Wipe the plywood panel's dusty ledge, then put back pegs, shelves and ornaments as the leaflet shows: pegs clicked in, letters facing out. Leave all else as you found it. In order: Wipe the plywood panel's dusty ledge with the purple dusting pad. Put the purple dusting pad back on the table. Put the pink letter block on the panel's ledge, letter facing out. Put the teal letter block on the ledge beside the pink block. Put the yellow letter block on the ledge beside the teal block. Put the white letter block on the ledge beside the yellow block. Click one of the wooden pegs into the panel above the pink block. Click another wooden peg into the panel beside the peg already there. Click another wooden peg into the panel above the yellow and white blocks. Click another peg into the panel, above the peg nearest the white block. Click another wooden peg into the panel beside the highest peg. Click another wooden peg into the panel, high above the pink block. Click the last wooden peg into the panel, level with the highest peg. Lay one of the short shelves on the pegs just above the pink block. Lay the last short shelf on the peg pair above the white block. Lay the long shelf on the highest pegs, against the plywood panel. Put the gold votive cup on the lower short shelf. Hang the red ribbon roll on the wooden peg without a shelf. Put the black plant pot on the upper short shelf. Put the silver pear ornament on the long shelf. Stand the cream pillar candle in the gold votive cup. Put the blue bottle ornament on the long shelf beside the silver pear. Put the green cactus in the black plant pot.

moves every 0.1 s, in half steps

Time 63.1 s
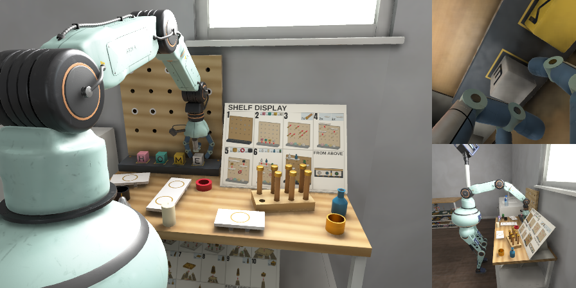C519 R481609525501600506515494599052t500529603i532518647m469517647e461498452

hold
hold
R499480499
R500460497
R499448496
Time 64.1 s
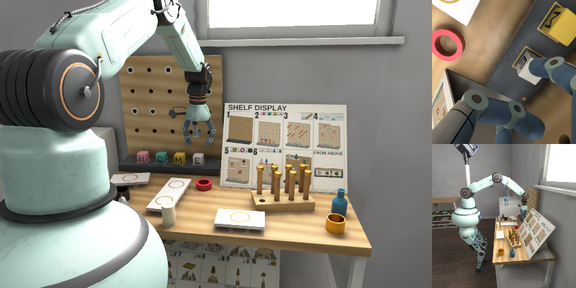C519 R482592512492600497515504599053t500529603i532519647m467519647e463481446

R554496396482490516500
R586498410491482505500
R602500422497478497500
R611498428500476492500
R611498428500474489500
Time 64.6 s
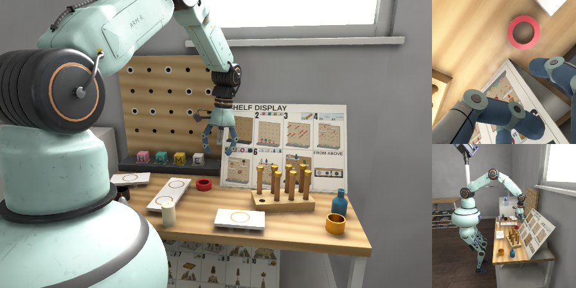C519 R504591488489599489499511599053t500529603i532519647m467519647e476474437

R605496428502472487500
R601494426502472487500
R592494429500474489500
R572494442499480490500
R545494464499486493500
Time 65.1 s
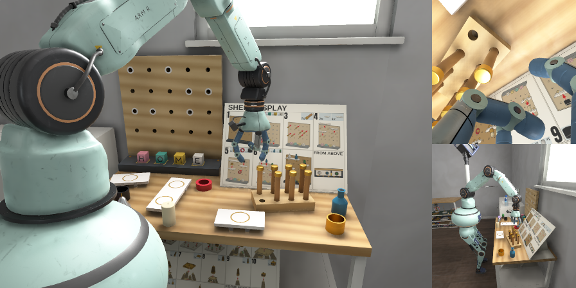C519 R529590469501599489477511597053t500529602i532519647m467519647e486469428

R522496482499492496500
hold
hold
hold
Rt500472533i489493500m512493500
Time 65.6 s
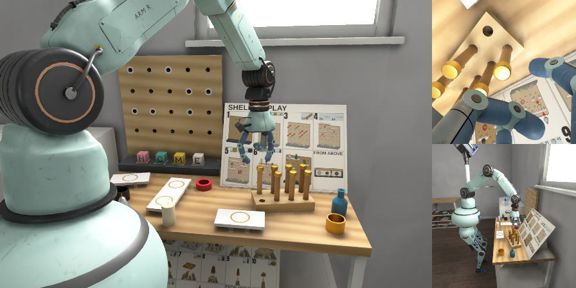C519 R532590467503599489474511596053t500529602i532519647m467519647e486468427

Rt500450543
Rt500455535
Rt500471515
Rt500489504
Rt500495502
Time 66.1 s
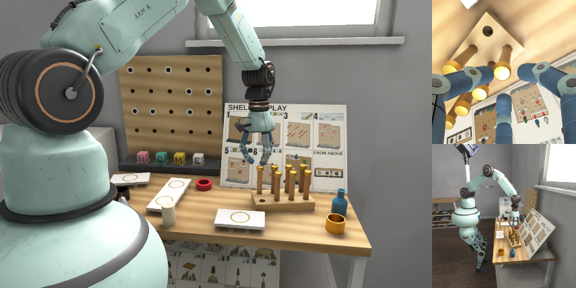C519 R532590467503599489474511596031t500478646i521512647m479512647e486468427

hold
R501510499t500499500
R502528496501500499500
R502540496
R502540496501500499500
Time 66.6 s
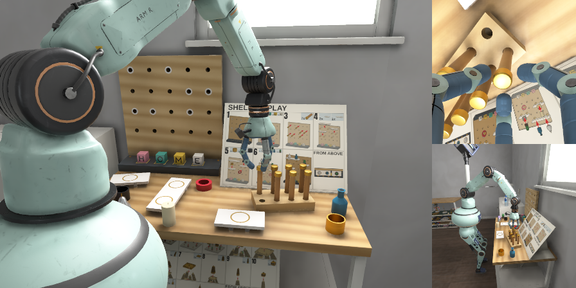C519 R532595467504599489474511596032t500476647i521512647m479512647e488471428

R500530497
R500514497
hold
R500500500
hold
Rt500505500i495498500m505498500
